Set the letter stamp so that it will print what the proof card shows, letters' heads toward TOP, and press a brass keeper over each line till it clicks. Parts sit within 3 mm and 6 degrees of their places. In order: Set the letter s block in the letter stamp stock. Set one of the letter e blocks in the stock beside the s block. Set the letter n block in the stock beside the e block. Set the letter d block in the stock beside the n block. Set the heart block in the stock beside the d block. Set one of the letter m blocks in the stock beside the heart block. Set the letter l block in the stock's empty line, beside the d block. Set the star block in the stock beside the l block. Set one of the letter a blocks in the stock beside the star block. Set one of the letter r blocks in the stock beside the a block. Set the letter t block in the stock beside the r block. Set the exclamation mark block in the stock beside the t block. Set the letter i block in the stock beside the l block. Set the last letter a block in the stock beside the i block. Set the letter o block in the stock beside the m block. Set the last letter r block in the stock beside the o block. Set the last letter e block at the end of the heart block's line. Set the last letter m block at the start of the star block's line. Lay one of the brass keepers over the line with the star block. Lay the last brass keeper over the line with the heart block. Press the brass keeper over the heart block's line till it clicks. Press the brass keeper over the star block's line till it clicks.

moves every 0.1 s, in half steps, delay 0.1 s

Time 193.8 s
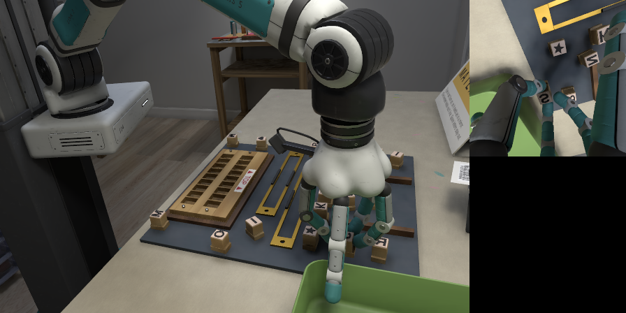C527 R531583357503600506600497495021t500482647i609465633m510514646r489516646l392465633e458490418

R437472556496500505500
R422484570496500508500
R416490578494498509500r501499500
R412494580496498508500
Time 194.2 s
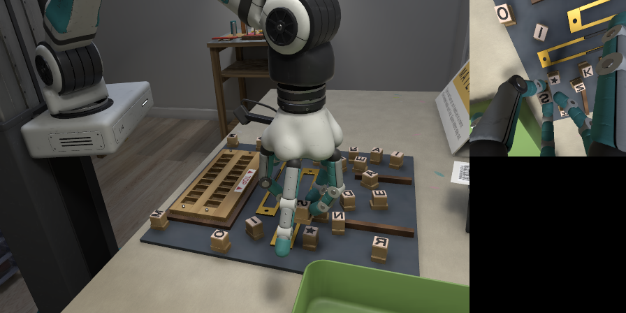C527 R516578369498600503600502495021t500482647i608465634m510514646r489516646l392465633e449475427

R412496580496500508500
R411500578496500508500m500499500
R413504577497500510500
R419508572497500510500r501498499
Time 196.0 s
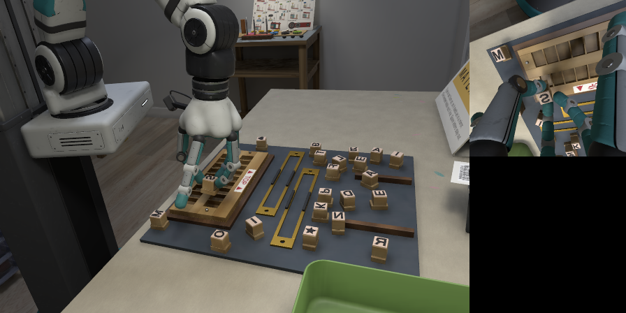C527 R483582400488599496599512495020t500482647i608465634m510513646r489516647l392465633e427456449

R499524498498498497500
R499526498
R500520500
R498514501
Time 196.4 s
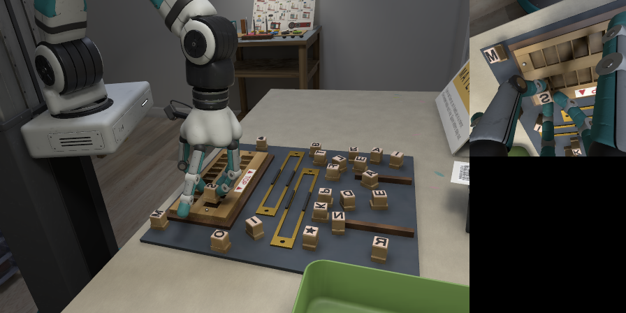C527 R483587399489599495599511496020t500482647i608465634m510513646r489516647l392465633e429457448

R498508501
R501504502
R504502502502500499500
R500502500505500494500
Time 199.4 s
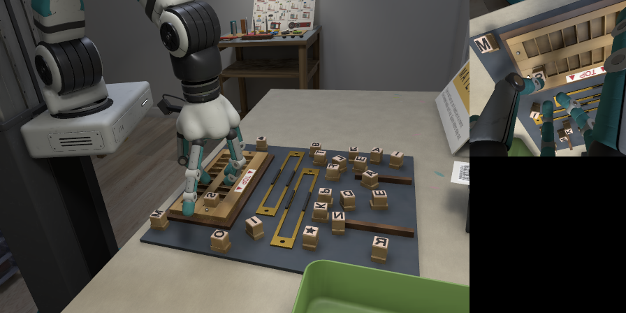C527 R488580398504600505600496498028t500478647i613463629m513517647r487518647l387463629e424455448

R610486488501490502500
R622494487501488502500
R628498487502488499500
R628498487500488497500
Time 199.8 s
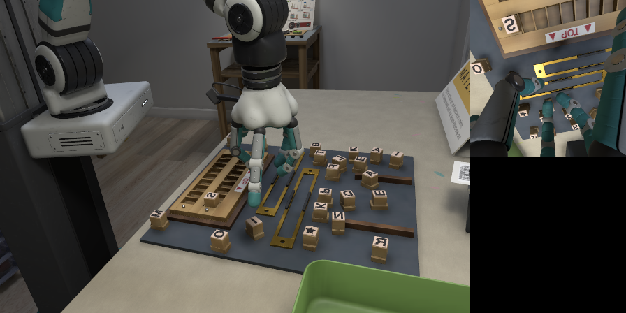C527 R513577396502600506600498506028t500478647i613463629m513517647r487518647l387463629e438461443

R626502486499488498500
R623506488500488500500
R614516490502490499500
R599524489500492497500
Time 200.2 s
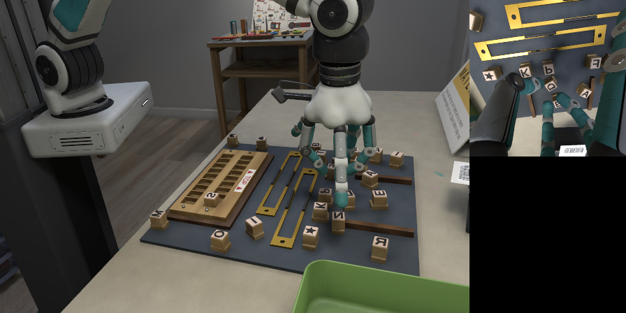C527 R540579393500600507599499515028t500478647i613464629m513517647r487518647l387463629e456475436

R574532492499494498500
R548536494499496498500
R523524498
hold
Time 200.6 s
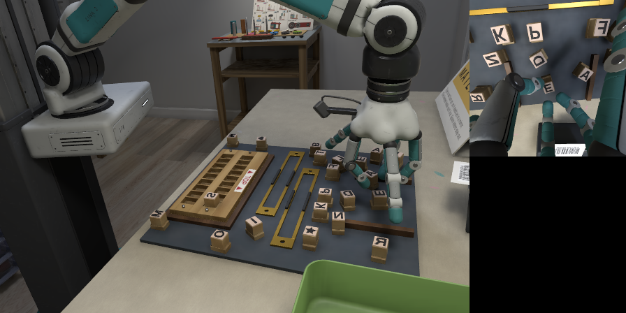C527 R555586391500600507598499519028t500478647i613464629m513517647r487518647l387463629e469491432

hold
hold
R500506507
R502514513
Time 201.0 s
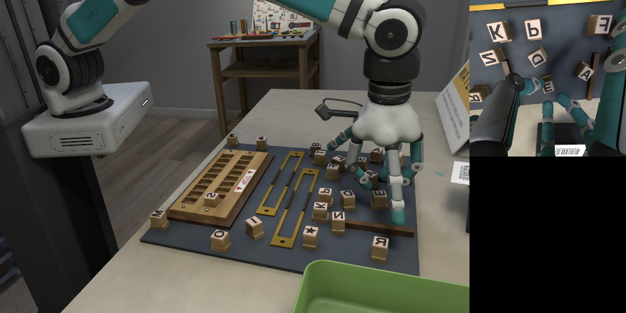C527 R555586391501600507598498519028t500478647i613464629m513517647r487518647l387463629e469492432

R500520510
R498524504
R497520500
R499514498t500502500m499499500r501498500
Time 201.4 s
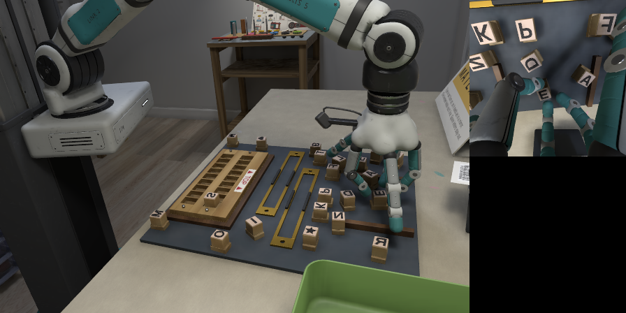C527 R556591393501600507598498519028t500478647i613464629m513517647r487518647l387463629e470493433

R499506498t500505500m497496500r503496500
R498502501t500503500m499498500r501498500
Rt500502499i498500501m499498499r501498499l501500501
Rt500502499i497501502m499499499r501498499l503501502
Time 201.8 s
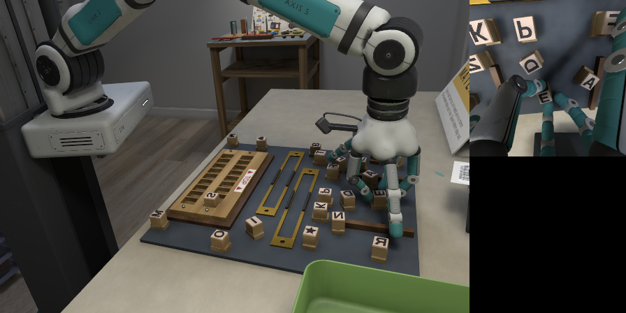C527 R556593393501600507598498519022t500481647i613464629m511515647r489516647l387463629e471494432

Ri497501502l503501503
Ri498501502
Ri500500501l502501502
Ri500500501
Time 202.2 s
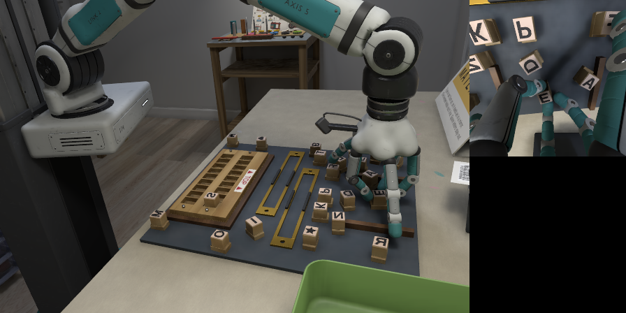C527 R556593393501600507598498519021t500482647i610465632m510514646r489516647l390464632e471494432

R497496500i499500501
R497490500i499500500
R498480501
R498468501i499500500
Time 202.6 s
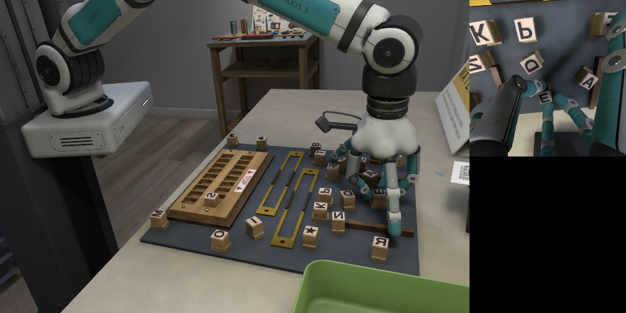C527 R556592393501600507598498519021t500482647i609465633m510514646r489516647l392465633e470493432

R496458501
R481450502
R462446506498502501500
R434456512497506502500
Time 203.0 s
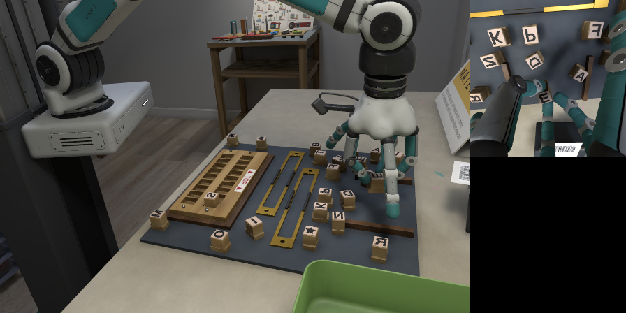C527 R553583393501600507598498519021t500482647i608465633m510514646r489516647l392465633e468489433

R410472517496508505500
R393484520495510506500
R381492521495512506500
R374496521495512506500
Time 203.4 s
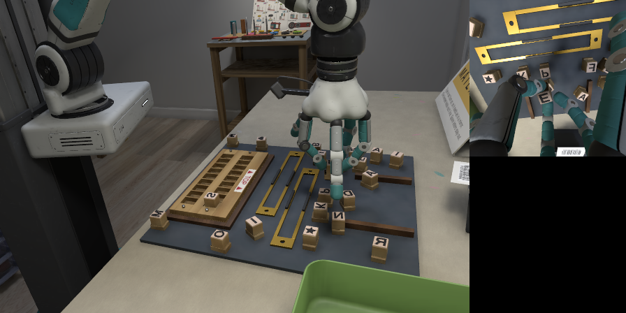C527 R533577397498600503599501512021t500482647i608465633m510514646r489516647l392465633e455474439

R374498521493512508500
R377500522494512509500
R378504521494510509500
R387508519496510508500
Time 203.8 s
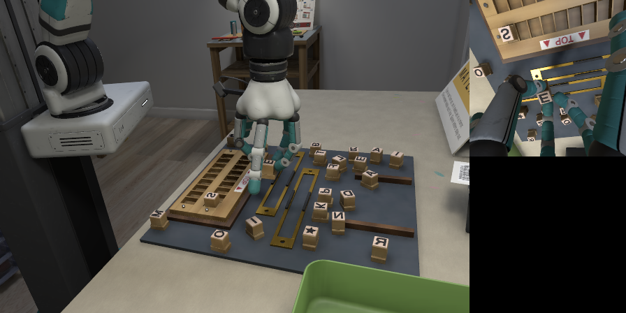C527 R506578401494600499600506503021t500482647i608465633m510514646r489516647l392465633e439461446

R400512517498510507500
R426518510496506505500
R450522507498504504500
R476514505
